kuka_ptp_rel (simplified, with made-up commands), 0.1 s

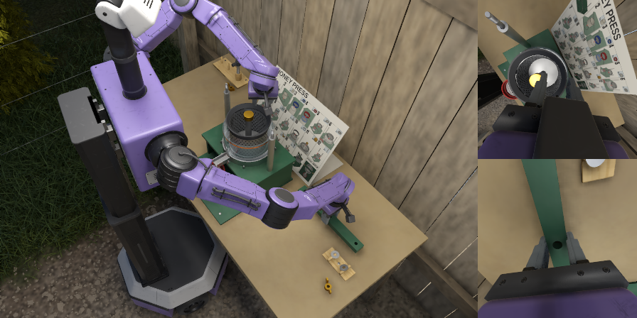R joints 71 46 76 62 -70 -69 -63, 558 -380 43, -1 0 -100, -99 -16 1, 36. L joints 127 -1 65 89 83 103 -72, 456 -25 373, 18 32 -93, 88 -48 0, 40. Torso joints 770. Base. Camera -50 -888 1394, 26 54 -80, 89 -45 -1

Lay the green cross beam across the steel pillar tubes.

R: PTP_REL {A1 2.54, A2 1.54, A3 0.47, A4 4.09, A5 0.62, A6 -3.40, A7 3.58}
R: GRIP(25.6)
L: PTP_REL {A1 -0.60, A2 1.62, A3 -0.68, A4 0.45, A5 0.25, A6 0.08, A7 2.69}
